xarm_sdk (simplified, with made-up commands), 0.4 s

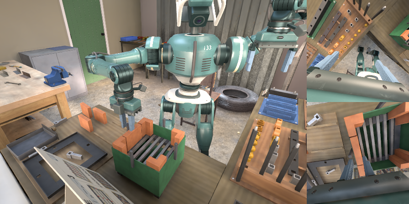R 481 -256 195, 0 1 -100, 41 91 1, 28. L 340 241 395, 0 0 -100, 0 -100 0, 110. Base. Camera 972 -78 574, -87 -14 -48, -14 99 -2
right.set_servo_cartesian([481.0, -255.7, 195.0, 179.6, 0.1, 155.7])
right.set_gripper_position(220)
left.set_servo_cartesian([339.6, 241.2, 395.1, 180.0, 0.0, 0.0])
left.set_gripper_position(850)
base.move(0.0, 0.0, 0.0)

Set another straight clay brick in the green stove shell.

right.set_servo_cartesian([435.0, -309.8, 217.8, 179.9, -0.2, 167.6])
right.set_gripper_position(262)
left.set_servo_cartesian([339.6, 241.2, 395.0, 180.0, 0.0, 0.0])
base.move(-0.2, -0.2, 0.0)
